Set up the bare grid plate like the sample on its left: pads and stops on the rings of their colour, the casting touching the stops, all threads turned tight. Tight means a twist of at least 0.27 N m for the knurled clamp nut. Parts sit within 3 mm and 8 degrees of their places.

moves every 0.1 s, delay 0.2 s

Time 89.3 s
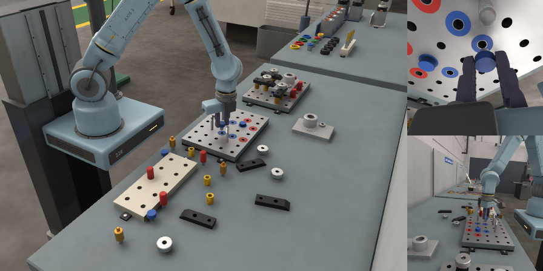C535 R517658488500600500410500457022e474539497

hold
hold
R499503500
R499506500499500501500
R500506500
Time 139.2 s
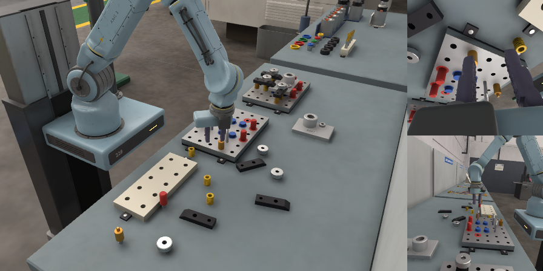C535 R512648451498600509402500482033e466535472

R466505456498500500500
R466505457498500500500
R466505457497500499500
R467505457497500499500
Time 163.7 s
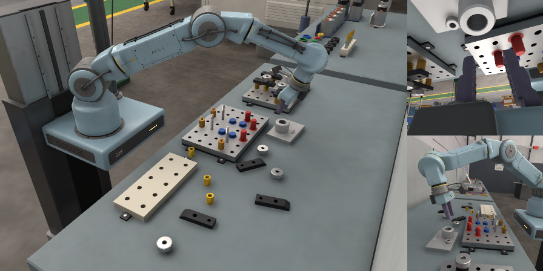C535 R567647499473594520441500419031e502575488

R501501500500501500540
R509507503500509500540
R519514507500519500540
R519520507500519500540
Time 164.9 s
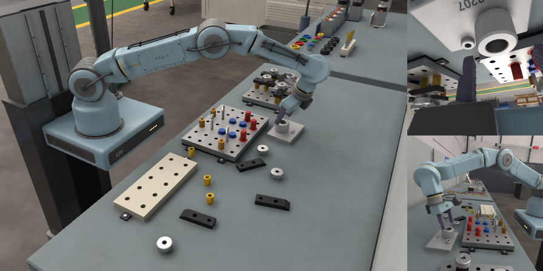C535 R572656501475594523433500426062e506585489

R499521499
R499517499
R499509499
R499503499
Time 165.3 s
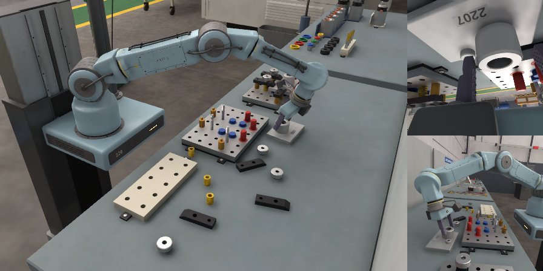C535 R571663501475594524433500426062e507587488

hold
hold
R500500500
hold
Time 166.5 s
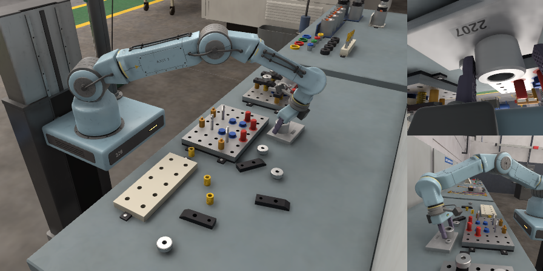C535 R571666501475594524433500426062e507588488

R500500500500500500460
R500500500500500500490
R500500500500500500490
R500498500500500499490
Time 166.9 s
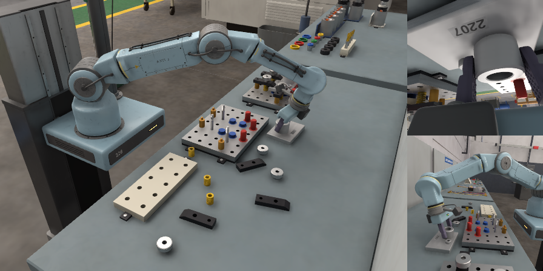C535 R571666501475594523433500426048e507588489

R500483500
R499467500500497499500
R491459498500483500500
R483462496500469500500
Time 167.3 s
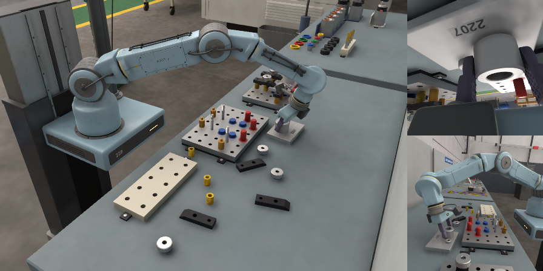C535 R571664501475594523433500426047e507587489

R478473494500461500500
R476483494499456500500
R476490494499454500500
R476490494499455500500
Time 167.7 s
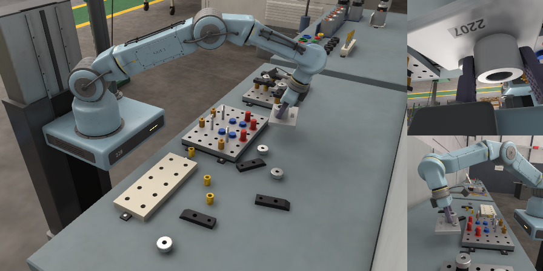C535 R564649499468594512466501406047e503576490

R476489494499455500500
R477489495499455500500
R478490494500455500500
R479490494500455500500
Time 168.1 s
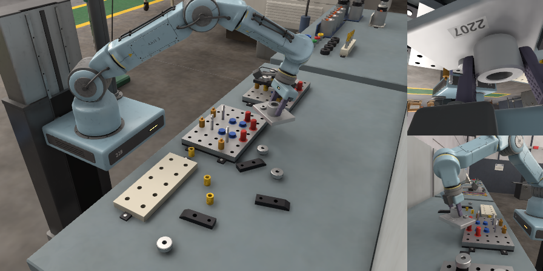C535 R554645496468594488535500406047e496564492

R479489495499456500500
R479489496499456500500
R479489496500456500500
R479489496500456500500
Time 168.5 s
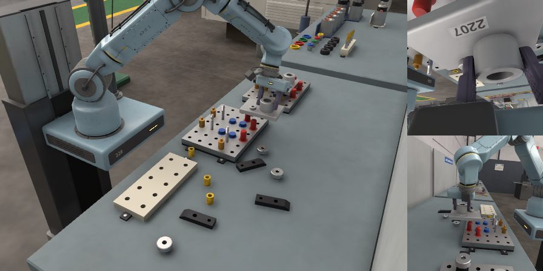C535 R544642494483594470587500450047e486550492

R479489497500456500500
R479490498500456500500
R479490497500456500500
R479493498500457500500
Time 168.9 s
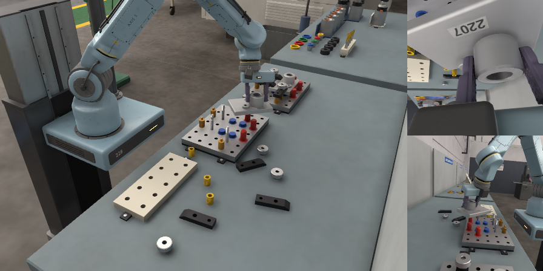C535 R535638492505594466598501517047e472537489

R483506498500466500500
R488521499500476500500
R494528500500488500500
R498526501500496500500
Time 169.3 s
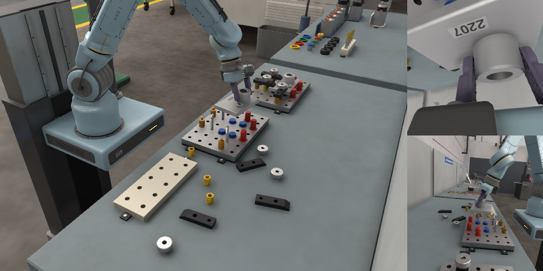C535 R527637491524594475570501572047e461530484

R500516501
R500506500
hold
hold
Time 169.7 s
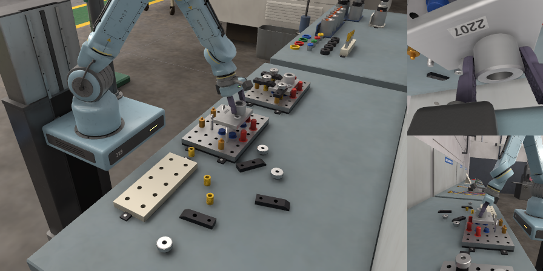C535 R525647491527594478561501579047e467533485

hold
R501499501501500500500
R502502502
R501507501
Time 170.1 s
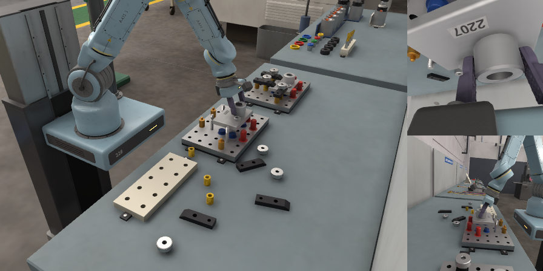C535 R525648491527594478561501579047e467533485

R500510501
R500511501
R500509501
R500506501
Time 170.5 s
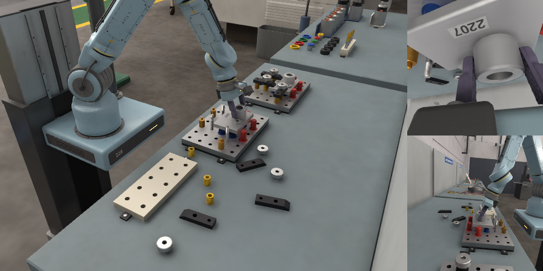C535 R526652491527594479561500579047e470535486

R501502501
R502500500
R502499500
R502498501
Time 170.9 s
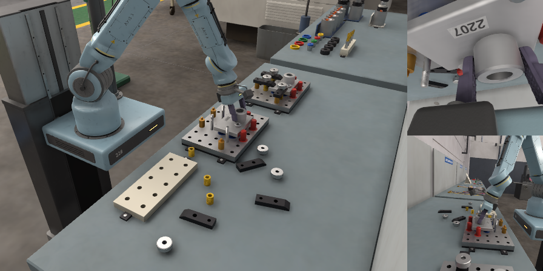C535 R526655491527594479561500579047e472537487

R502498501
R501500501
R500501500
hold
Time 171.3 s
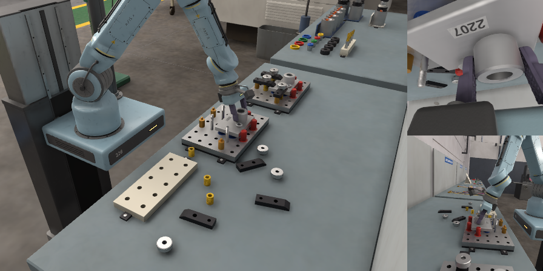C535 R527655491527594479561500579047e473538487

hold
hold
R501501500500500500515
hold
hold
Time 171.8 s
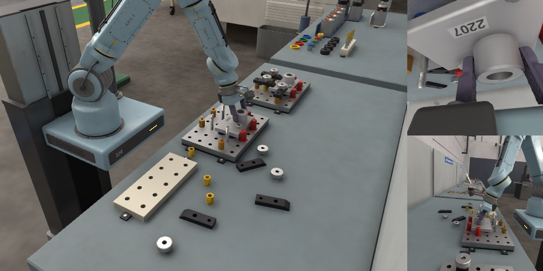C535 R527656491526594479561501579047e473538487

hold
R500499501
R499491500
R499481499
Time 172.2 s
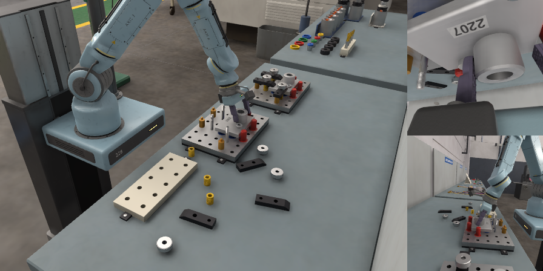C535 R527656491526594479561501579062e473538487

R499477499
R499480499
R500488500
hold
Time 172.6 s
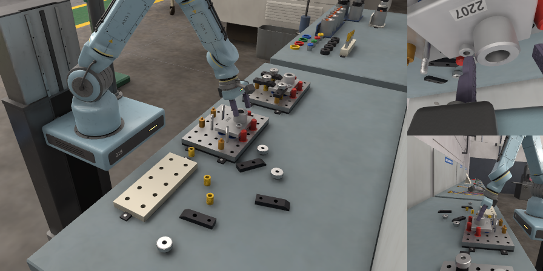C535 R527649491527594479561500579062e469535485

hold
hold
R498485497501502500471
R496474491502505501500
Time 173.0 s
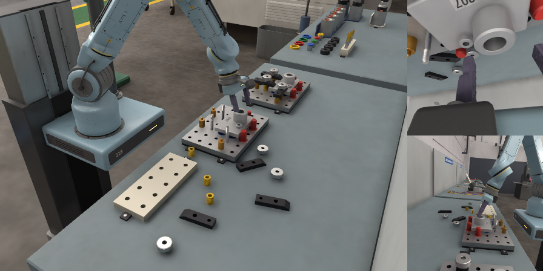C535 R527646491526594479561501579062e467533484

R488483477504511501500
R483502463506518502500
R480512456506521503500
R478516456507521503500
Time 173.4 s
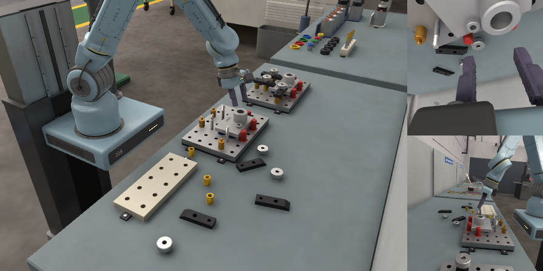C535 R525640486524595480568499573036e460530480

R479517457507521502500
R479516456507522503500
R479516456507522503500
R479516456507521503500
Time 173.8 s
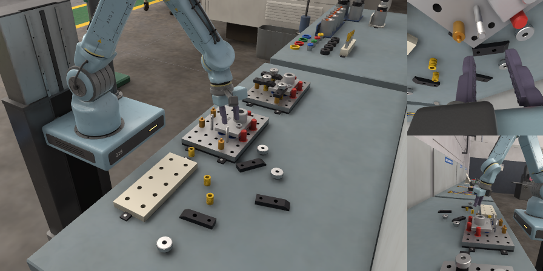C535 R516646467514598484588495548033e459531470

R479516457507521503500
R479516456507521502500
R479516458506521502500
R480516460506520502500
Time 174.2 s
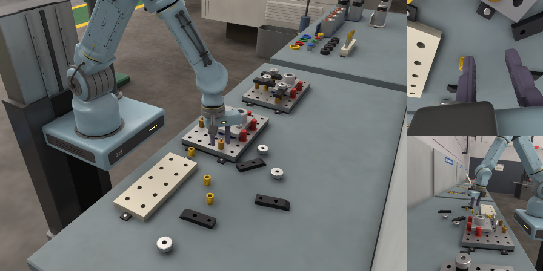C535 R508652450506599490598496520033e458535455

R487518472504514502500
R493519485502508501500
R498512495
hold
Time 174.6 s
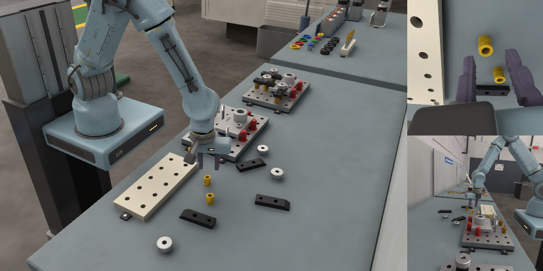C535 R499660431500600499599499488033e455540442

hold
hold
R502502500501500501500
R503505501
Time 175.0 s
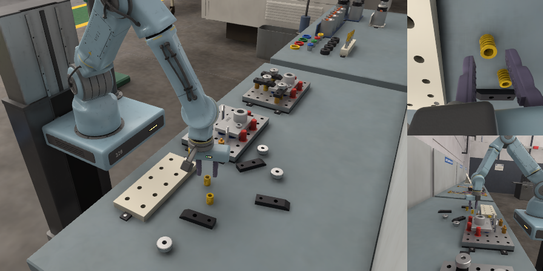C535 R499663430500600500599500485033e457542440

R503511500500499500500
R502514500
R502513500
R502508500
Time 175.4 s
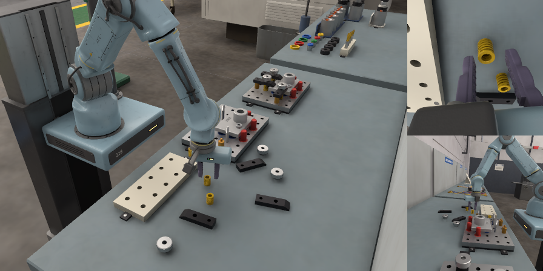C535 R500666430500600500599500486033e459544439

R501503500
hold
hold
R500500500500500500467
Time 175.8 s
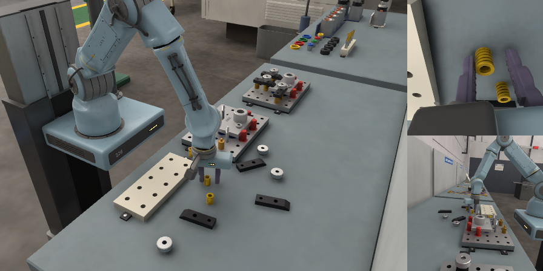C535 R500670430500600500599500486033e461547438

hold
hold
hold
hold
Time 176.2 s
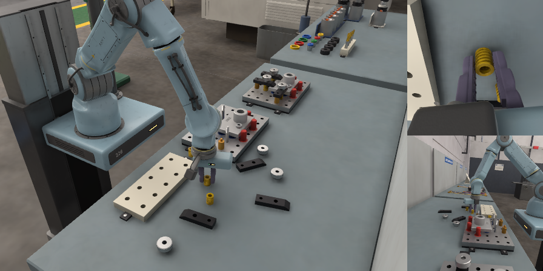C535 R500670430500600500599500486019e461547438

hold
R500497500
R500483501
R501469504500501500500
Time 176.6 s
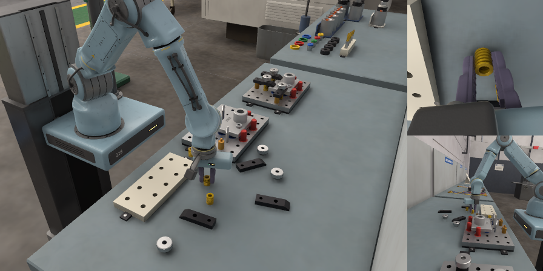C535 R500670430500600500599500486019e461547438

R507466518500503500500
R513471534500506500500
R516477544500507500500
R517480547500508500500
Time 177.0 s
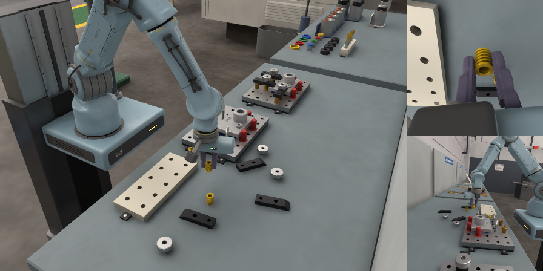C535 R502657435500600500598500482019e456540443

R518482547501508500500
R518483548501508500500
R518482548500508500500
R518484546500508500500
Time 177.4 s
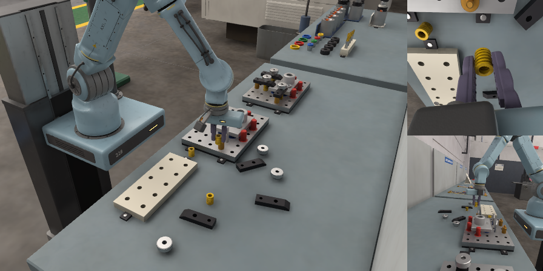C535 R509649456500600500596500471019e458534457

R513495534500506500500
R508506521500504500500
R504508510
R501505503
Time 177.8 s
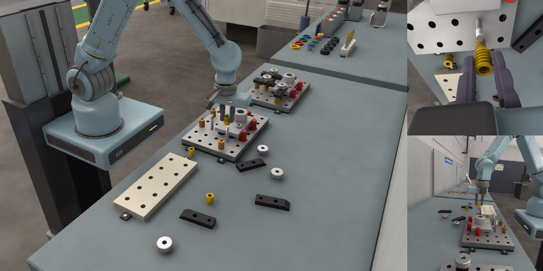C535 R515644472500600500592500462019e460532468

R500502499
hold
hold
R500502500501500500500
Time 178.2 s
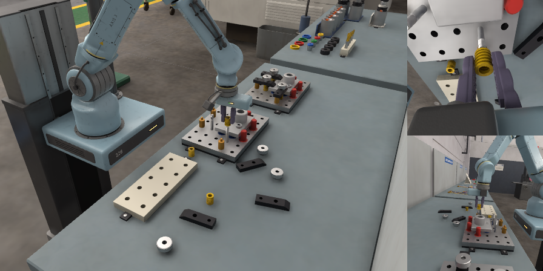C535 R516646475500600500592500460019e463533469

R500504500
R500505500
R500506500
R500509500
R500513500
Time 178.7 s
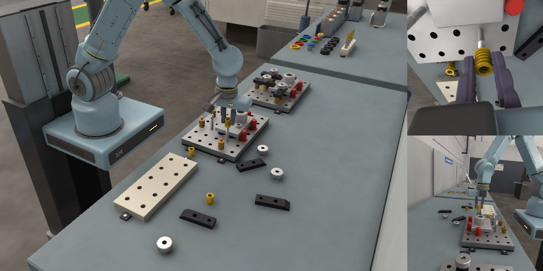C535 R516648475500600501592500460019e464534468

R500518500
R500521500
R500522500
R500520500
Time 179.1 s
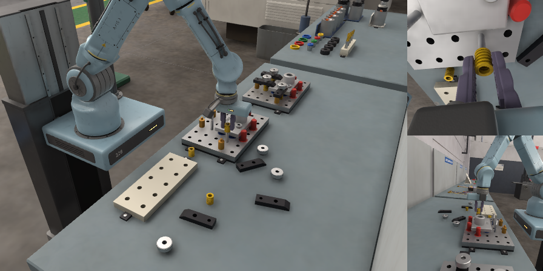C535 R516652475500600501592500460019e467537467

R500516500
R500510500
R500505500
hold
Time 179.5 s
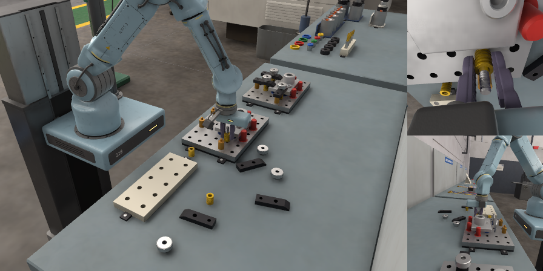C535 R516662475500600501592501460019e473541467

hold
R500501500500500501514
hold
hold
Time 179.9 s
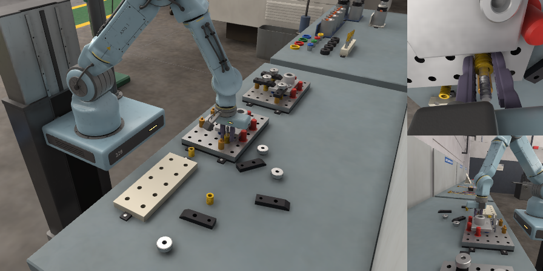C535 R516663475500600501592500460019e474542467

hold
R500494500
R499483501
R498469501
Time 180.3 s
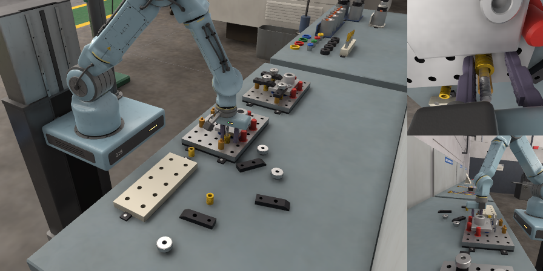C535 R516663475499600501592501460033e474542467

R498457500
R489461496499506501500
R471479491496515503500
R458498488494522505500
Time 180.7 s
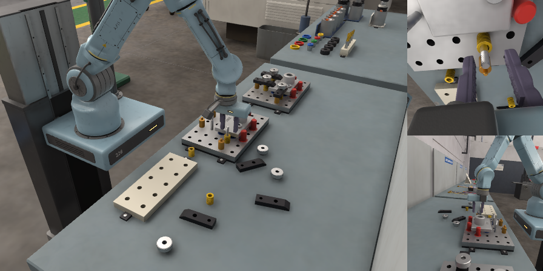C535 R516651475499600500592501460033e465535468

R453511487493525506500
R455521487494524505500
R461529490495520504500
R473532493496513504500
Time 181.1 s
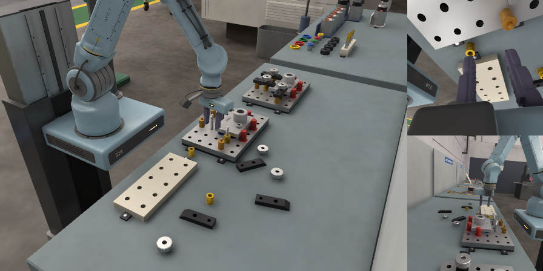C535 R500648470493600494576501435033e457529473

R487531496498507502500
R496522499
hold
hold
